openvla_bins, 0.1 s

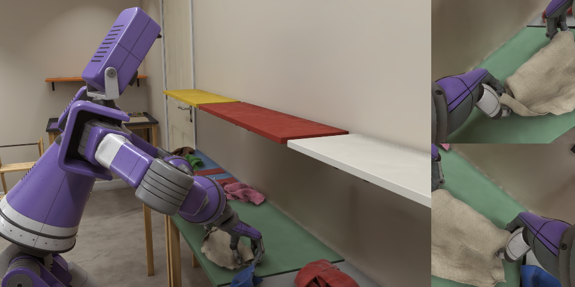R 85 334 1209, 2 98 22, 92 -10 38, 18, tips 15 30 124, 21 63 125, 4 64 125, -13 59 122. L 1 295 1393, 2 98 22, -97 7 -22, 23, tips 16 -27 124, 21 -65 125, 4 -65 125, -12 -61 122. Base. Camera 605, -2 -98 -22

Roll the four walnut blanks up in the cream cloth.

128 128 128 128 128 128 50 128 128 128 128 128 128 128 128 128 128 128 128 129 128 128 128 128 128 62 128 128 128 128 128 128 128 128 128 128 128 128 128 128 128
